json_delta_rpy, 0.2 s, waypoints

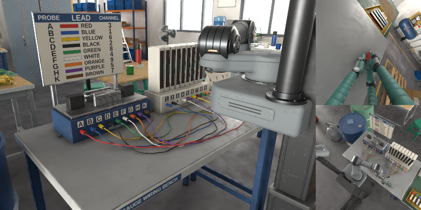R 266 -424 22, 3 -81 -58, 1 -58 81, 19. Base. Camera -257 768 480, 69 -65 -33, -69 -73 0

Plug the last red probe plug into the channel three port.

{"arm": {"position": {"x": 0.0, "y": -1.4, "z": 17.0}, "rotation": {"roll": -0.1, "pitch": 0.0, "yaw": -0.1}, "grip": 0.00}}
